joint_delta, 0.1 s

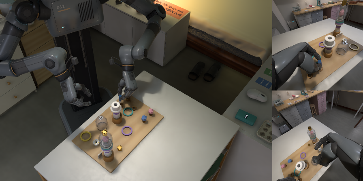R joints 21 50 -28 134 38 -83 109, 525 -114 254, 9 65 -75, 79 -51 -35, 12, tips 17 26 123, 25 65 125, 6 44 74, -13 41 66. L joints 10 51 -32 121 -147 60 -107, 450 73 91, -3 -48 -88, -97 -20 15, 1, tips 15 -34 123, 24 -57 124, 6 -44 67, -13 -40 59. Torso joints 700. Camera 1371 -289 1279, -59 28 -76, 45 89 -1

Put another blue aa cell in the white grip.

R440456559497561535557503t500498500i500503500m500500500r500500501 L486483559473627499540499t503488496i499512496m500500498r500500499
